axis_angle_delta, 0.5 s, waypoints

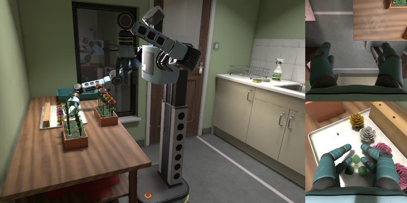R 612 -249 39, 37 66 -65, 87 -49 0, 20, tips 19 -18 131, 19 18 131, -19 19 131, -19 -19 131. L 406 450 417, 0 0 -100, 0 -100 0, 112, tips 19 66 131, 19 -66 131, -19 -66 131, -19 66 131. Base. Camera 663 1279 578, -40 -87 -29, -91 41 3

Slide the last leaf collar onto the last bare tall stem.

right position: 0.0 0.0 0.0; gripper: 1.6; thumb: 0.0 0.1 0.0; index: 0.0 -0.3 0.0; middle: 0.0 -0.2 0.0; ring: 0.0 0.2 0.0
left position: 0.0 0.0 0.0
base: 0.0 0.0 0.0
